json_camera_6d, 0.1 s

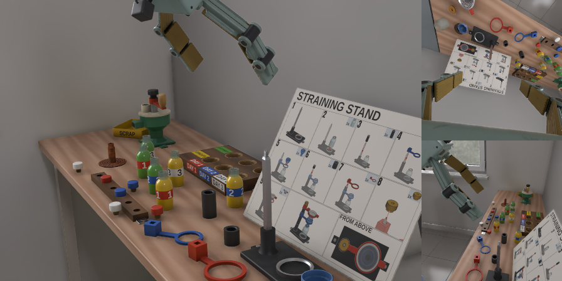R 33 -118 1067, 48 62 62, -67 -20 71, 166. Base. Camera 554, -5 -96 -28
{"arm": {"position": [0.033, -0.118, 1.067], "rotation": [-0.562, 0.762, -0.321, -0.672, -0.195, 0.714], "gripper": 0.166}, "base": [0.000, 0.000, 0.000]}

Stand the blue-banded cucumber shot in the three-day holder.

{"arm": {"position": [0.030, -0.118, 1.078], "rotation": [-0.439, 0.769, -0.465, -0.792, -0.087, 0.604], "gripper": 0.126}, "base": [0.000, 0.000, 0.000]}
